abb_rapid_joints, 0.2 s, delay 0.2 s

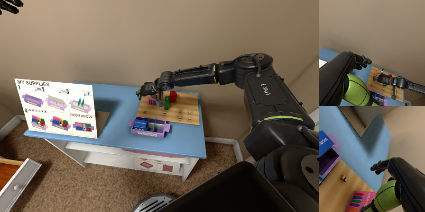R joints 89 45 -113 89 65 -27 1, 595 -206 900, 31 -22 -93, 58 82 0, 94, tips 15 -8 124, 24 101 125, 7 102 125, -10 40 66, -21 39 59. L joints 99 38 -40 97 95 -89 82, 441 82 1391, -12 -77 -62, -99 7 11, 96, tips 15 12 123, 21 -106 124, 4 -106 125, -13 -107 122, -28 -104 102. Torso joints 457. Base. Head -25 48. Camera 95 -34 1424, 60 -29 -75, -43 -90 0
T_ROB_R: MoveAbsJ [89.2,45.1,-112.9,89.5,64.6,-27.3,0.6], vmax, fine, tool0;
T_ROB_R: g_MoveTo 94.5;
T_ROB_R: Set_thumb [14.8,-8.0,124.3];
T_ROB_R: Set_index [23.9,101.5,125.5];
T_ROB_R: Set_middle [6.6,101.5,125.3];
T_ROB_R: Set_ring [-10.2,40.3,65.6];
T_ROB_R: Set_little [-21.2,39.5,58.9];
T_ROB_L: MoveAbsJ [99.5,38.2,-39.5,96.9,95.3,-89.4,81.8], vmax, fine, tool0;
T_ROB_L: g_MoveTo 96.0;
T_ROB_L: Set_thumb [15.0,12.0,123.1];
T_ROB_L: Set_index [21.1,-105.7,124.2];
T_ROB_L: Set_middle [4.0,-106.2,125.3];
T_ROB_L: Set_ring [-12.6,-106.9,121.5];
T_ROB_L: Set_little [-28.1,-104.4,102.2];
Set_torso [457.1];
Set_base [0.0,0.0,0.0];
Set_head [-25.4,48.1];

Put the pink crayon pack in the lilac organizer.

T_ROB_R: MoveAbsJ [80.6,47.0,-105.6,89.9,29.1,-30.6,15.2], vmax, fine, tool0;
T_ROB_R: g_MoveTo 94.6;
T_ROB_R: Set_thumb [14.5,-8.3,124.4];
T_ROB_R: Set_index [23.8,102.0,125.4];
T_ROB_R: Set_middle [6.5,101.7,125.3];
T_ROB_R: Set_ring [-10.2,40.0,65.5];
T_ROB_R: Set_little [-21.5,39.6,58.1];
Set_base [0.1,-0.1,0.0];
